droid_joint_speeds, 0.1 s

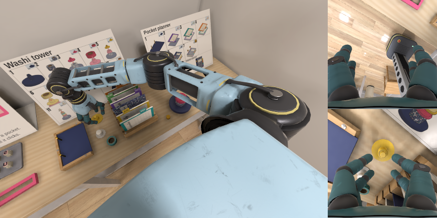R joints 76 4 -86 63 -104 86 -58, 516 25 48, 0 1 -100, 47 -88 -1, 35, tips 19 -26 132, 19 25 131, -19 26 131, -19 -26 131. L joints 110 111 -83 130 -79 115 -49, 267 434 248, -1 0 -100, 34 -94 -1, 112, tips 19 66 131, 19 -66 131, -19 -66 131, -19 66 131. Torso joints 672. Base. Head -40 59. Camera 105 -42 557, 40 -34 -85, -64 -77 0

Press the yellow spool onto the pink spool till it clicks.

[-0.07, -0.02, -0.05, -0.06, -0.03, -0.09, -0.02, 0.69, 0.000, 0.000, 0.000, 0.000, 0.000, 0.000, 0.000, 0.000, 0.000, 0.000, 0.000, 0.000, 0.00, 0.00, 0.00, 0.00, 0.00, 0.00, 0.00, 0.00, 0.000, 0.000, 0.000, 0.000, 0.000, 0.000, 0.000, 0.000, 0.000, 0.000, 0.000, 0.000, 0.000, 0.000, 0.000, 0.00, 0.00, 0.00]
